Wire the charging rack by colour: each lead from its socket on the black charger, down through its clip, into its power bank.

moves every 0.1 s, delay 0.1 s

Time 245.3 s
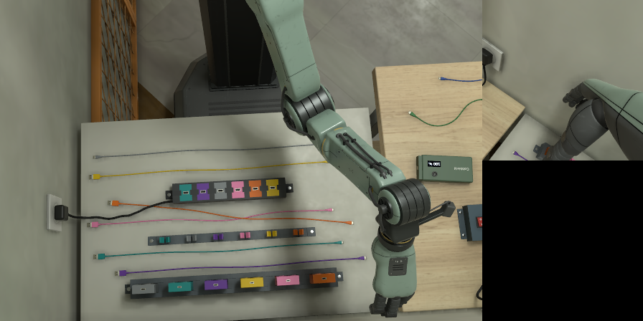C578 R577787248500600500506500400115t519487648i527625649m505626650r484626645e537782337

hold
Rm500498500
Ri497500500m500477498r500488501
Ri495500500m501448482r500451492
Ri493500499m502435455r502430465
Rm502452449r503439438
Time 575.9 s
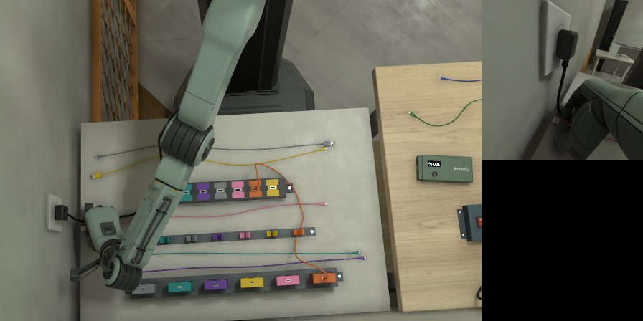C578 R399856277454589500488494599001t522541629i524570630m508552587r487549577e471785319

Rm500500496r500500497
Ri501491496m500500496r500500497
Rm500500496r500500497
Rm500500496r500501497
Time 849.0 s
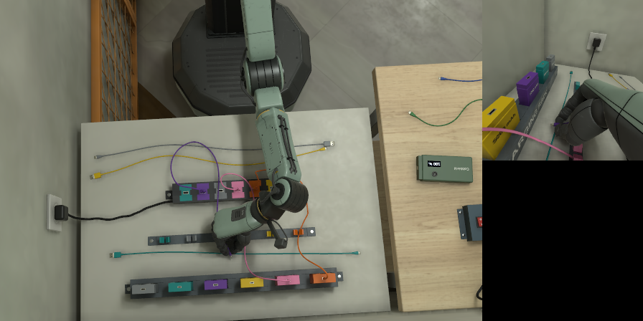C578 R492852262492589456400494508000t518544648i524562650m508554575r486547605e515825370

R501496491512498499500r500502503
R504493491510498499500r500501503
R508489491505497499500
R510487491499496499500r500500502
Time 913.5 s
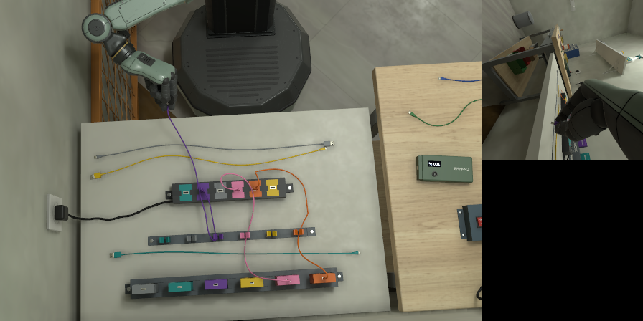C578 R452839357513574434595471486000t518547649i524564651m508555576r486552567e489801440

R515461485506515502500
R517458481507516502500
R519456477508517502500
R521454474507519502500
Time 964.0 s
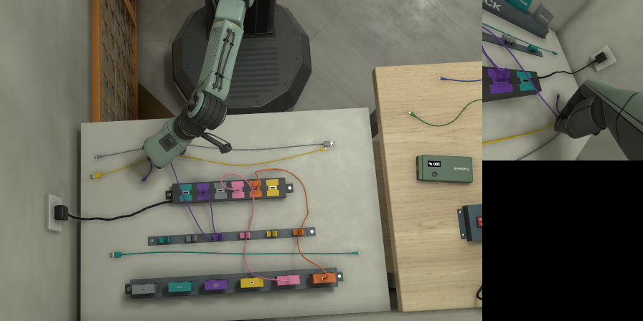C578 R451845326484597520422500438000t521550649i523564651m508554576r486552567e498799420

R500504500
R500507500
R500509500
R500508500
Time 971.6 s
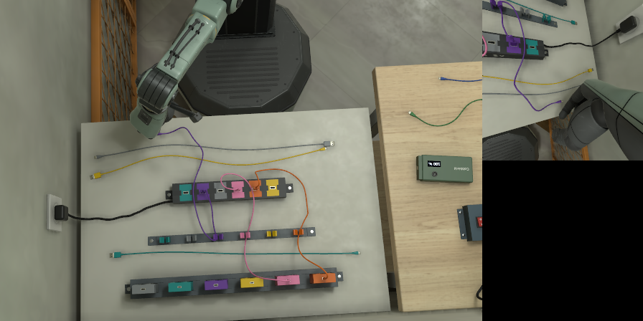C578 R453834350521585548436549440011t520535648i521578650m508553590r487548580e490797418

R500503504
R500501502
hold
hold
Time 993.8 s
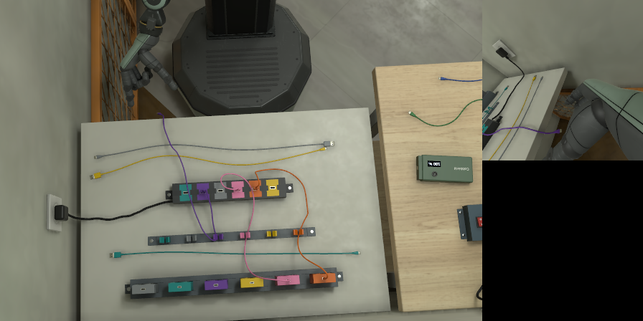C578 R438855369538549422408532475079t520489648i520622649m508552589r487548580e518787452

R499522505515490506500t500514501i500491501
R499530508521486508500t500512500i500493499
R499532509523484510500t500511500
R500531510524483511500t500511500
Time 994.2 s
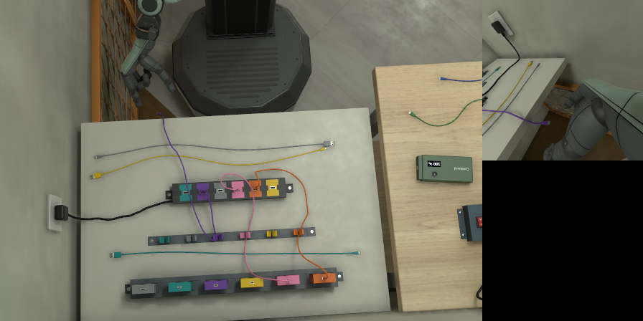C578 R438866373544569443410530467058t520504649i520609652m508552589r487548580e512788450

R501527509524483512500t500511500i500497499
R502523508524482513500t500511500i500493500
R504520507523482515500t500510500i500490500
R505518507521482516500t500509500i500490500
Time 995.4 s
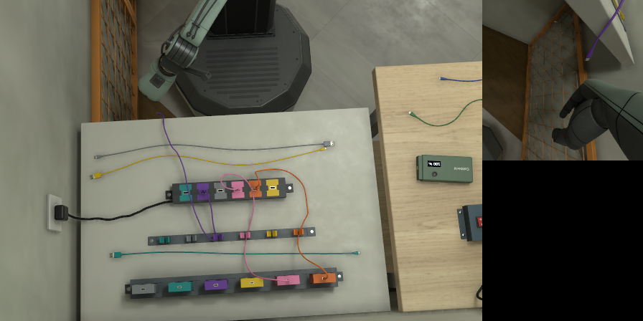C578 R438890391474583549442527423010t520535649i521577650m508552589r487548580e506788452

R502506508517478516500t500505499i500495499m500500499r500500499
R504504504516478516500t500501500i500498500m499500500r500501500
R506502498514477515500t500503499i500497499r500501500
R509501493513475515500t500507498i501493498m500500498r500500498
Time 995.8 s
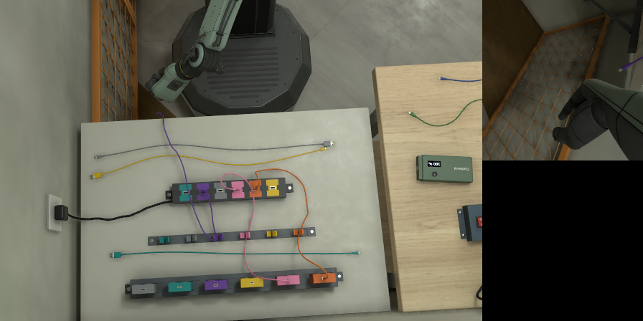C578 R438891393442563552459534415006t520538648i521574650m508552589r487549579e505788452

R511499489511474515500t500500501i500501500m500500501r500499500
R513498486510474515500t500498501
R515496483509474515500
R515493481508475515500
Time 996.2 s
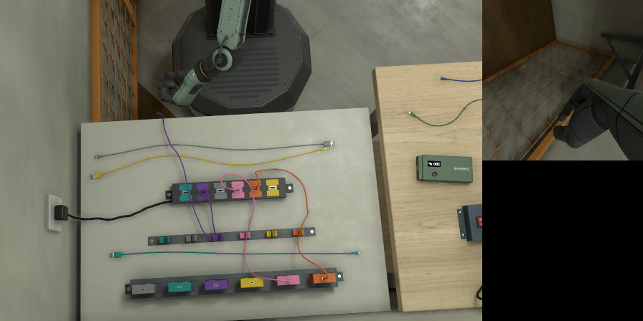C578 R442889387413538532486542411005t520538649i521574650m508552590r487548579e504788453

R515490481508475517500
R514487480507475518500
R513484480506476519500
R512481481506477521500
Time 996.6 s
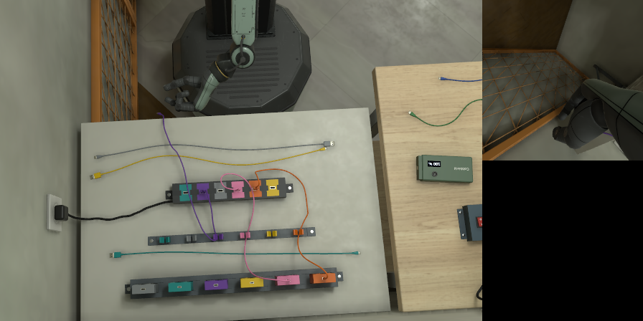C578 R448882376401510498507552415007t520538649i521574650m508552590r487548579e503788453

R511479483505479522500
R510479484503482520500
R509484488502486516500
R506489493502491511500
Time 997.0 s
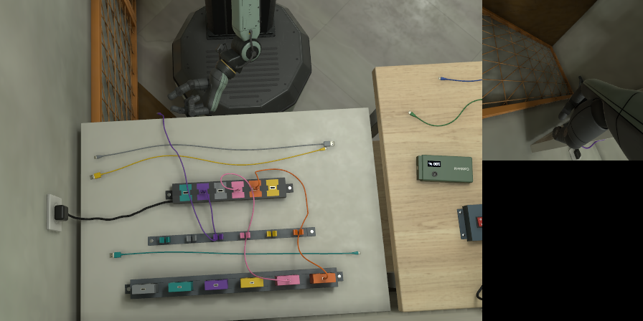C578 R453872367407481468514561422007t520538649i521574650m508552590r487548579e502788452

R503494497501495506500
hold
hold
hold
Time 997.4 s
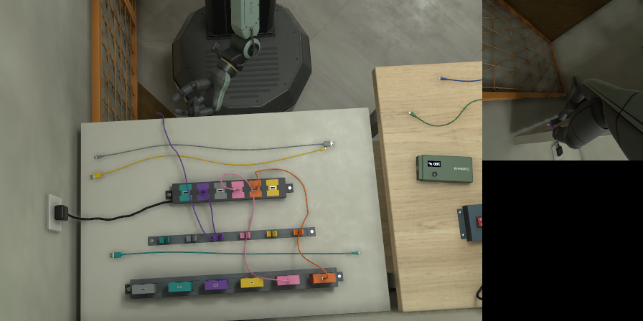C578 R455870366411475462515563424007t520538649i521574650m508552590r487548579e502788453

R497500498
R495499496500501500500
R492498493
R489498491
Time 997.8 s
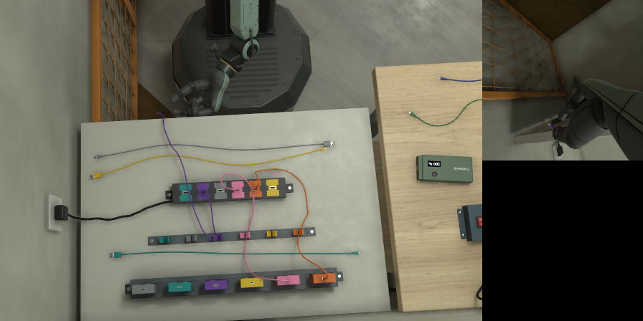C578 R453870364411475463514563424007t520538649i521574650m508552590r487548579e503788451

R488498490499500501500
R488498491
R490498493
R492497495
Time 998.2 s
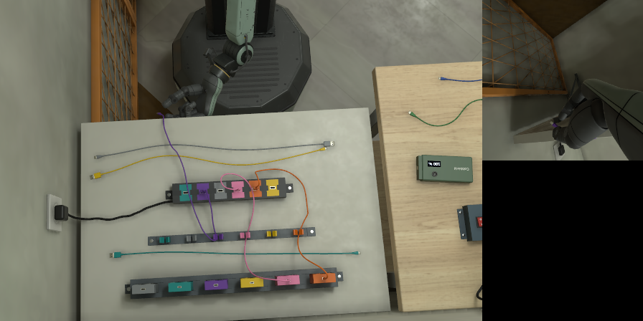C578 R448869361411474463513563423007t520538649i521574650m508552590r487548579e503788448

R493497495
R494498496
R495498497
R497499498
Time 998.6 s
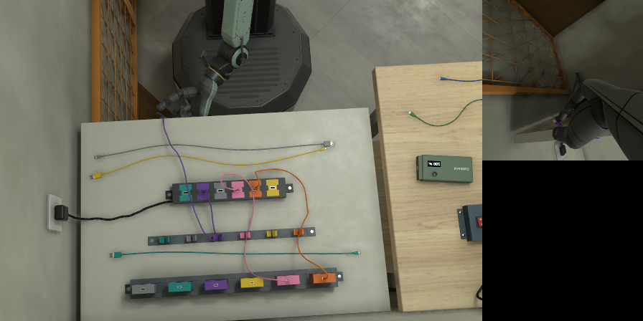C578 R445868359411474463513563423007t520538649i521574650m508552590r487548579e503788447

hold
R500500500
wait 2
Rt500504500i500498500
Rt500506500i500496500
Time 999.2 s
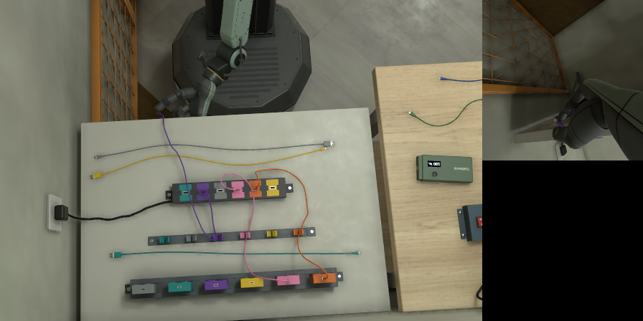C578 R444868359411474463513563423006t520538649i521574650m508552590r487548579e503788447

hold
Rt500505500i501496500
Rt500505500i501496500
Rt500505500
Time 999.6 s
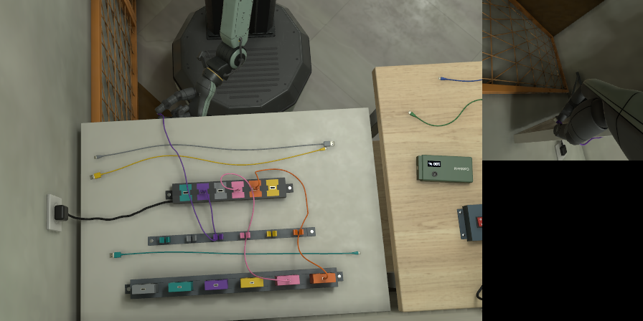C578 R444868359411474463513563423000t520545649i522569650m508552590r487548579e503788447

Rt500505500i500496500
Rt500503499i500498499
Rt501507497i501493497m500500497r500501498
Rt501512495i502488495m500499496r500500496
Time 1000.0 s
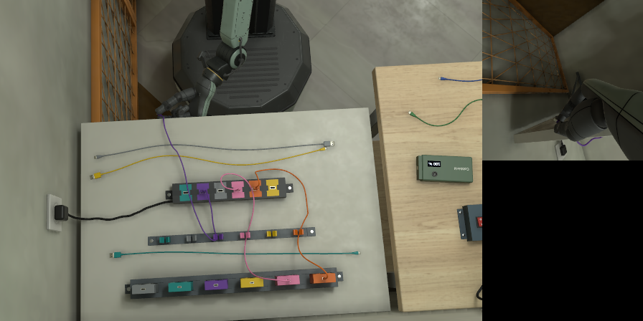C578 R444868359411474463513563423000t520547649i522567649m508552588r487549578e503788447

R500500501t501513495i502487496
Ri502488496m500500496r500500496
Rt502512496m500500496r500500497
Rm500500496r500500497
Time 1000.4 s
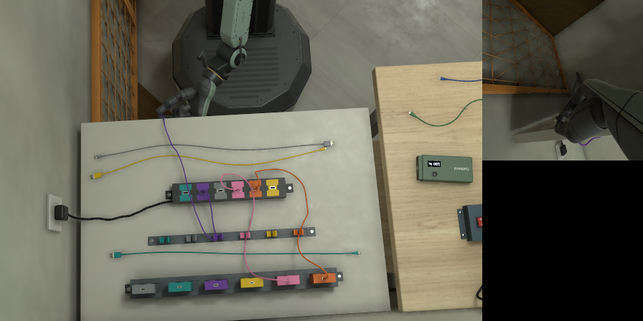C578 R444868359411474463513563423000t519548648i522567650m508552583r487548574e503788447

Rm500500496r500501497
hold
R501500500m500500496r500501497
hold
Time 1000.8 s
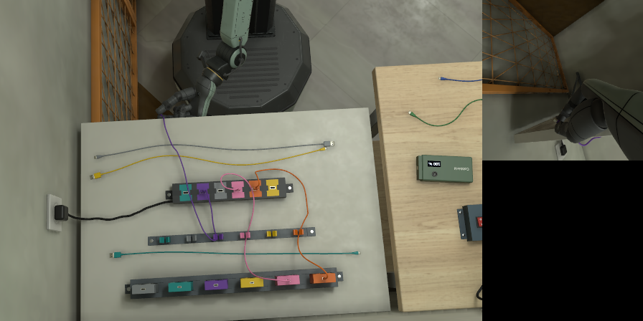C578 R445868359411474463513563423000t519548648i522567650m508552580r487549571e503788447

R500500500m500501497r500501497
hold
hold
Rt503512496m500501498r500502499
hold
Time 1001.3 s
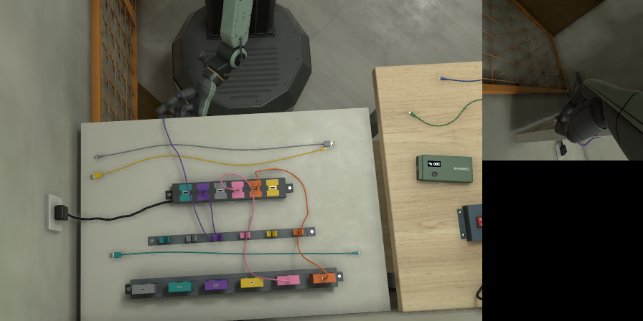C578 R445868359411474463513563423000t519548648i522566650m508554576r486551567e503788447

hold
R501500500500501500500
R502500501500501499500
R504500502500502497500
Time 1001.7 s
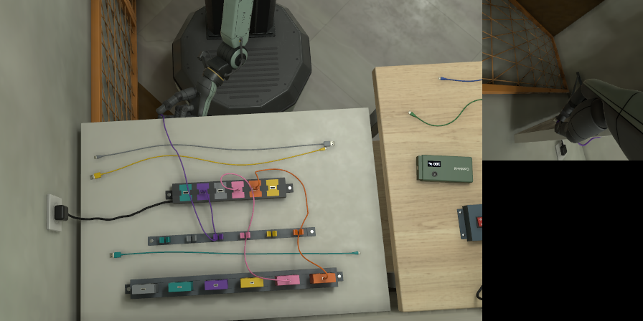C578 R445868359410475464513563423000t520548648i522566650m508554575r486552567e503788447

R506500502500502496500
R507500502499503496500
R508500503499503496500
R508500503500503495500
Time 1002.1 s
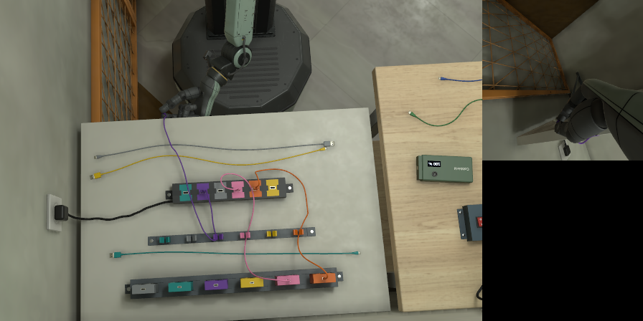C578 R448868360407480468514561422000t520548648i522566650m508554575r486552567e503788451

R508500502500503495500
R507500502499502496500
R506500502499502496500
R505500501500502497500
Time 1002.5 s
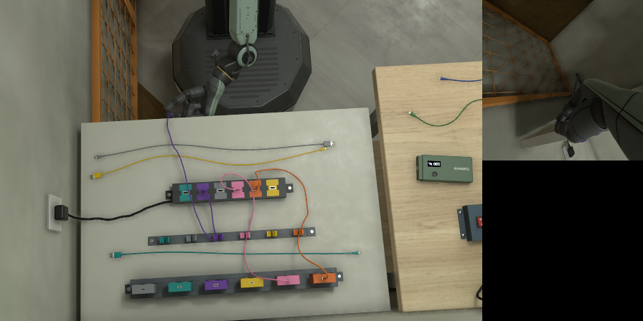C578 R451868362405487472515560421000t520548648i522566650m508554575r486552567e503788454

R503500501500501498500
hold
hold
R500501500
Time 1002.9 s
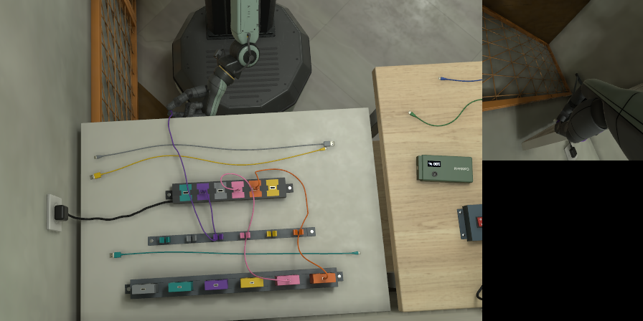C578 R452868362405488473515559421000t520548648i522566650m508554575r486552567e503788454

R500502501
R500503502
R499503502
R499503502
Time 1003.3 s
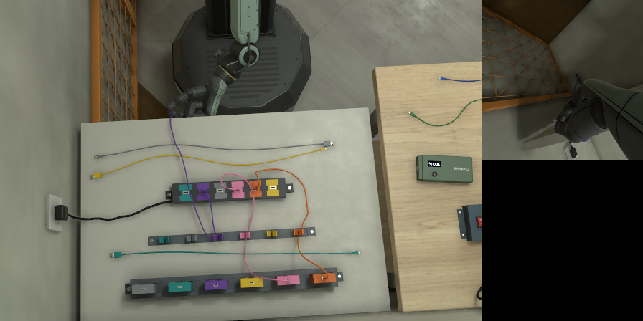C578 R451870363405488473515559421000t520548648i522566650m508554575r486552567e503788454

R500503502
hold
hold
hold
R499501501
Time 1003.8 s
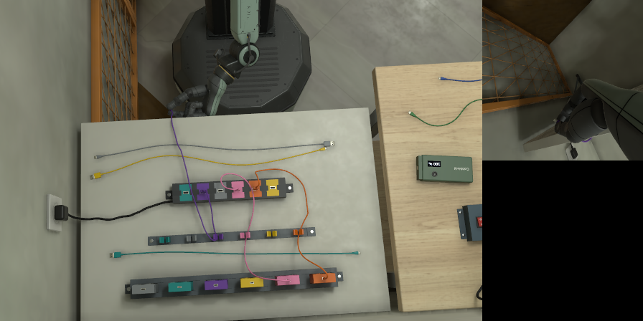C578 R452870363405488473515559421000t520548648i522566650m508554575r486552567e503788453

R499502502
R500502502
R500502502
hold
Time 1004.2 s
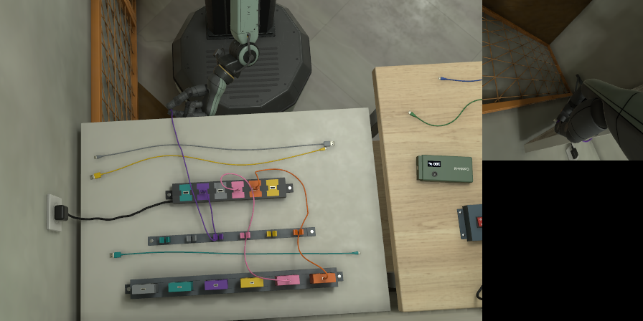C578 R451871364405488473515559421000t519548648i522566650m508554575r486552567e503788453

hold
hold
R500502501
R499503501
R499502501
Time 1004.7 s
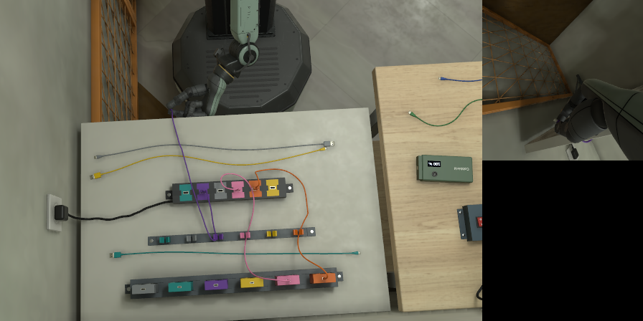C578 R451872364405488473515559421000t519548648i522566650m508554575r486552567e503788452

R500502502
hold
hold
hold
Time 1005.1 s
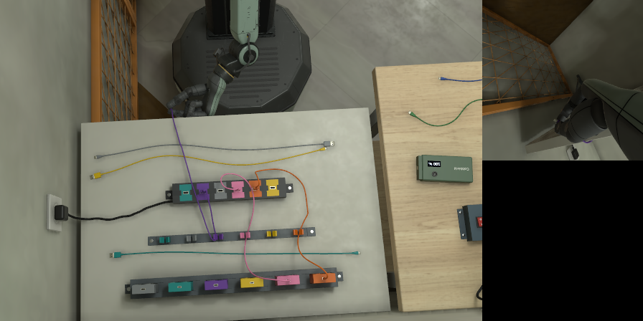C578 R451872364405488473515559421000t519548648i522566650m508554575r486552567e503788452

R499500500501502497500
R498500500501504495500
R498500500500505493500
R499501500501505492500t504512496
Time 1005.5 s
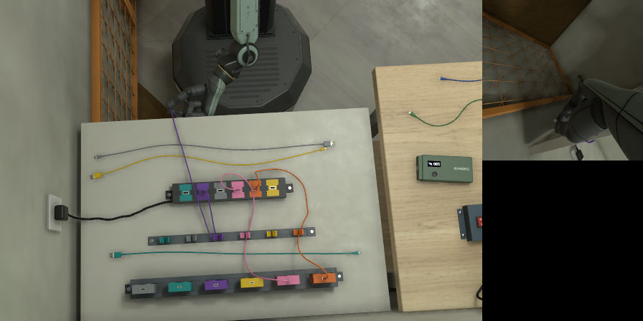C578 R451873365403494477515559420000t519548648i522566650m508554575r486552567e503788454

R498500500501505493500
R498500500501505494500
hold
hold
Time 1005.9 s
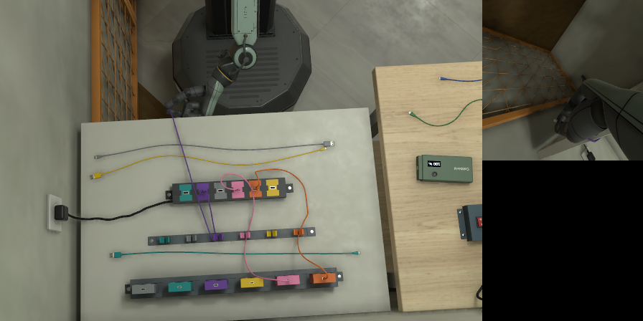C578 R450873365401503484515559420000t519548648i522566650m508554575r486552567e503788455

hold
R500500500t503509497i501492497
R500499500t501503499i500497499
Rt500499500i500501500
hold
Rt500499500i500501500
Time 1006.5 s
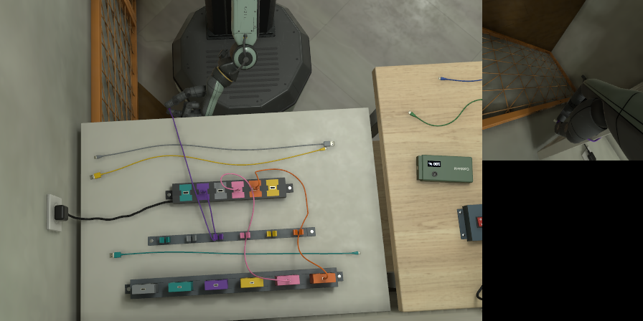C578 R450873365401503484515559420000t519546648i522568650m508554575r486552567e503788456

Ri500501500
Rt501497500i500503500
Rt501492500i499507500m500498503r500498503
Rt500489500i498510500m500499505r500497507
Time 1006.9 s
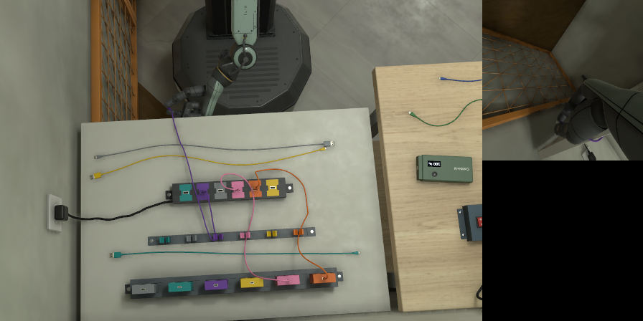C578 R450873365401503484515559420000t520543648i522571650m508554576r487552568e503788456

Rt500489500i498510500m500499510r500497508
R502500500i499506500r500498508
R504500500m500500504r500499506
R506500500m500500503
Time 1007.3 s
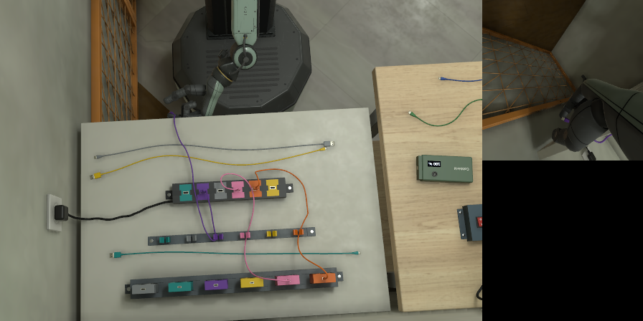C578 R451873365401503483515559420015t519533648i520581650m508552585r487548577e503788456

R508501500m500500503
R511501500
R513501500m500500503
R515501501
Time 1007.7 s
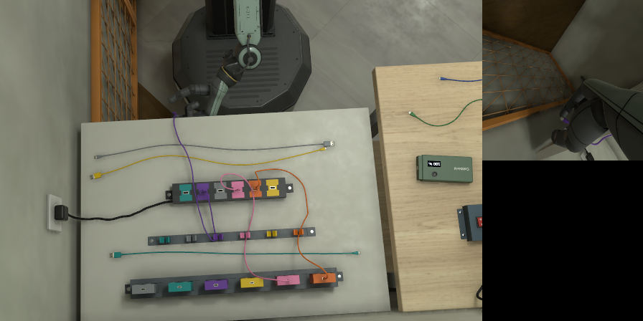C578 R455873365401503483515559420015t519532648i520581650m508552588r487548579e502788455

R515500501
R512500501
R508500501
R504500501
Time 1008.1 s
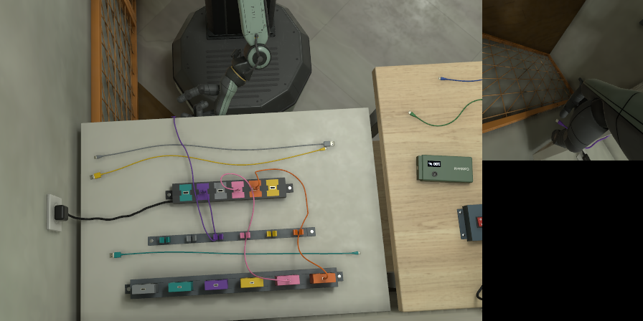C578 R461873365401503483515559420015t519532648i520581650m508552589r487548579e501788454

hold
hold
hold
R504500502
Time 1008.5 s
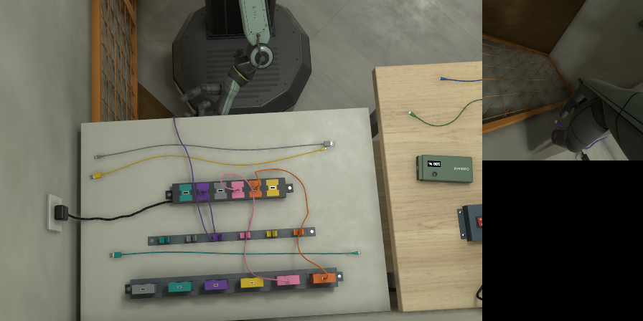C578 R461873365401503483515559420015t519532648i520581650m508552589r487548579e501788455

R507501504502501500500
R507503506506503499500t500504499i500496499m500501499
R506504506512505498500t500501500i500499500m500501500
R502506506518505497500t500501500
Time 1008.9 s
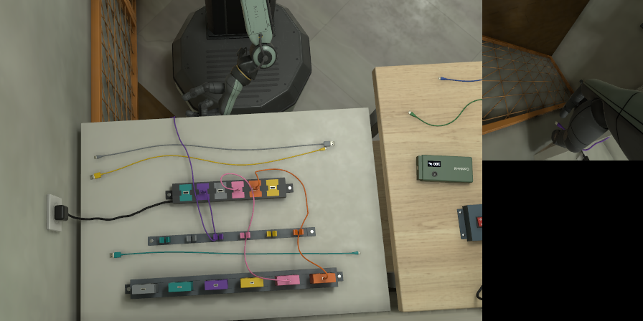C578 R464874368401505487513564424013t520533648i520579649m508552589r487548579e500788454

R498507505522505495500t500505499i500496499m500500499r500500499
R494504505522505492500t500499500i500501500m500500499
R493501506521503490500t500499500i500501500m500500501r500500501
R492499507520500489500t500503500i500497500m499500500r500501500
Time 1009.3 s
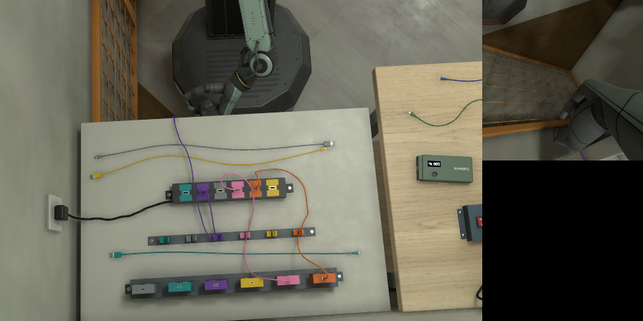C578 R462877371402519498518585450012t520534648i521579649m508553588r487548579e502788452

R491496506518498488500t501510498i501490498m500500496r500500497
R489494505515498487500t501512497i502488497m500500496
R489493503514497486500t500497501i500503501m500500502r500500502
R490491501512495485500t499491502i499508502
